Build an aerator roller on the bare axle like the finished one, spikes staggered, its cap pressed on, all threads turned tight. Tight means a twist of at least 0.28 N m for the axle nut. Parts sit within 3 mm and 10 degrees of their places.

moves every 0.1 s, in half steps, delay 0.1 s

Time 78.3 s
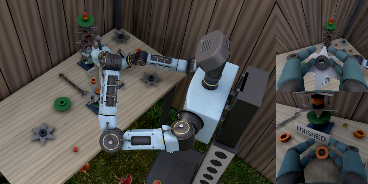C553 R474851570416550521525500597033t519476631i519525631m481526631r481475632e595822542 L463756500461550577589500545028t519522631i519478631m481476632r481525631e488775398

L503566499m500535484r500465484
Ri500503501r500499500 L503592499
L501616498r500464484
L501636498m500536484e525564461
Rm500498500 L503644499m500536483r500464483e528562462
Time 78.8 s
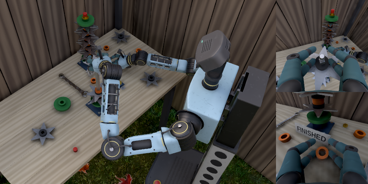C553 R474851570416550521525500597030t519477631i519523631m481524631r481476631e595822542 L463774500461550577589500545028t519522631i519478631m481476631r481524632e492787391

L503646499r500463483e532560464
L503642499t500506500i500494500m500531486r500469485e533558471
L503626499t500513500i500487500m500524489r500476489e530550478
L503602499m500522490r500477490e525540485
L503574499m500520491r500479491e518528490
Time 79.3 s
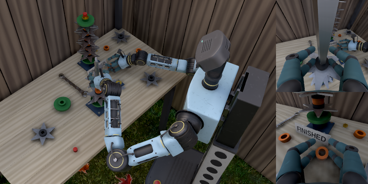C553 R474851570416550521525500597030t519477631i519524631m481524631r481476631e595822542 L463801500461550577589499545038t519527631i519474631m481476631r481525631e497796386

L503550499m500518492r500481492e511518494
Rr500502500 Lm500517493r500483493
L503512499m500515494r500485493
Lm500513495r500486495
Lm500512496r500488496
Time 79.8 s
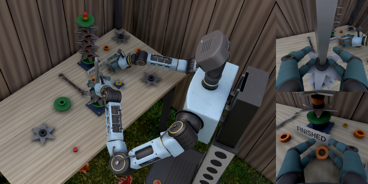C553 R474851570416550521525500597030t519477631i519524631m481524631r481476631e595822542 L463811500461550577589500545053t519535631i519465631m481475630r481525630e499800384

Rr500502499 Lm500510497r500490497
Lm500509498r500492498
Lm500507498r500494498
Lm500505499r500496499
R500496500 L502496495m500504500r500497500
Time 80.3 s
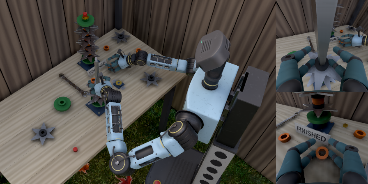C553 R474851570416550521525500597030t519477631i519524631m481524631r481476631e595822542 L463812500461550577589500545054t519535631i519465631m481474629r481525629e499800384

R502482501m500498499 L509494484m500502500r500499500
R501466498 L517490468m500501500r500500501
R502438492502498501500 L528484443m500499500r500502501
R503418484e500486520 L535478424m500498500r500504501
R502402466500494500500e499484522 L518478412500496500500m500493501r500507501
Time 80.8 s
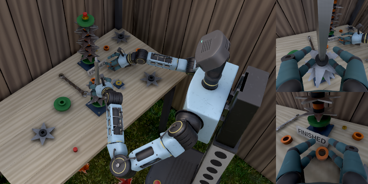C553 R474845570416550521525500597030t519477631i519524631m481524631r481476631e595821543 L465810495461550577589500545054t519535631i519465631m481473630r481527630e501799377

R501394450500488500500 L491482410500492500500m500492501r500507501
R500390432500484500500r500502500 L449490415500484500500r500506500
R501388421500482500500 L413496421500480500500
R502388413500480500500m500498500 L390504428500476500500r500502500
R501386410500480500500 L380510430499474502500e502480481
